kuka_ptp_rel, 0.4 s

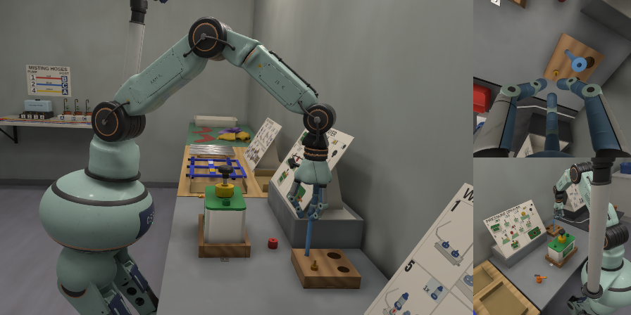R joints 17 37 83 3 53 -20, 535 -170 934, -1 0 -100, 100 3 -1, 20, tips 0 -18 147, 16 9 146, -15 8 146. Torso joints 279. Base. Camera 364 -1064 1278, -3 97 -22, 100 4 5

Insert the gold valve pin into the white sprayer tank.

PTP_REL {A1 0.91, A2 10.15, A3 -7.55, A4 0.16, A5 -2.61, A6 -6.30}
GRIP(20.1)
